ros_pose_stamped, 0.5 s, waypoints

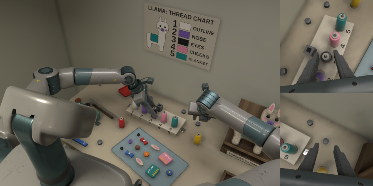R 684 -264 95, 50 4 -87, 9 -100 0, 43. L 695 -39 56, 13 -48 -87, -97 -26 0, 42. Base. Camera -134 -248 921, 71 25 -65, 32 -95 -1
right_pose: {position: {x: 0.6838, y: -0.2645, z: 0.0949}, orientation: {x: -0.965, y: -0.044, z: -0.258, w: 0.011}}
right_gripper: {position: 0.0431}
left_pose: {position: {x: 0.6954, y: -0.0387, z: 0.0559}, orientation: {x: 0.767, y: -0.588, z: 0.205, w: 0.155}}
left_gripper: {position: 0.0424}
base: {forward: 0.0000, left: 0.0000, turn_left: 0.000}

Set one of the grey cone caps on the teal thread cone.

right_pose: {position: {x: 0.7022, y: -0.2614, z: 0.0643}, orientation: {x: -0.965, y: -0.044, z: -0.258, w: 0.011}}
left_pose: {position: {x: 0.6955, y: -0.0392, z: 0.1004}, orientation: {x: 0.767, y: -0.588, z: 0.205, w: 0.155}}
